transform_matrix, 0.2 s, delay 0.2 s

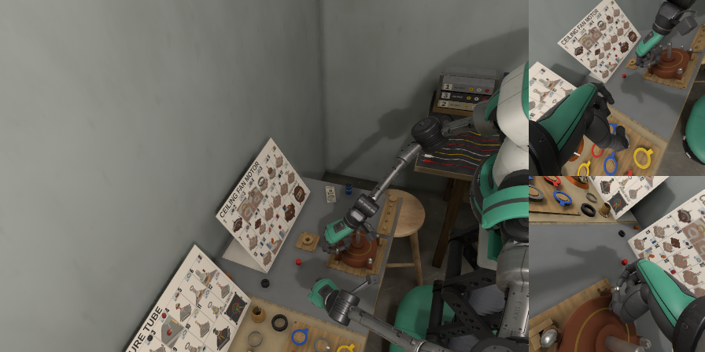R 463 69 58, -2 0 -100, 85 52 -2, 1, tips 17 35 106, 18 59 108, 6 43 65, -10 41 58, -21 40 53. L 401 319 188, -11 -14 -98, -82 58 1, 31, tips 16 -15 107, 16 -78 108, 6 -44 75, -10 -40 66, -22 -39 59. Base. Camera 238 836 1235, 37 -62 -70, -91 -39 -13
right matrix: -0.519 0.855 -0.020 0.463 0.855 0.519 0.001 0.069 0.011 -0.017 -1.000 0.058; gripper: 0.001; thumb: 0.017 0.035 0.106; index: 0.018 0.059 0.108; middle: 0.006 0.043 0.065; ring: -0.010 0.041 0.058; little: -0.021 0.040 0.053
left matrix: -0.567 -0.816 -0.110 0.401 -0.805 0.577 -0.139 0.319 0.177 0.010 -0.984 0.188; gripper: 0.031; thumb: 0.016 -0.015 0.107; index: 0.016 -0.078 0.108; middle: 0.006 -0.044 0.075; ring: -0.010 -0.040 0.066; little: -0.022 -0.039 0.059
base: 0.000 0.000 0.000

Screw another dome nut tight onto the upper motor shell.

right matrix: 0.325 0.946 -0.009 0.462 0.946 -0.326 -0.002 0.069 -0.005 -0.008 -1.000 0.059; gripper: 0.000; thumb: 0.019 0.046 0.100; index: 0.020 0.047 0.101; middle: 0.006 0.045 0.063; ring: -0.010 0.042 0.057; little: -0.021 0.041 0.051
left matrix: -0.567 -0.816 -0.110 0.400 -0.804 0.577 -0.140 0.319 0.177 0.009 -0.984 0.188; thumb: 0.016 -0.015 0.108; little: -0.021 -0.039 0.059
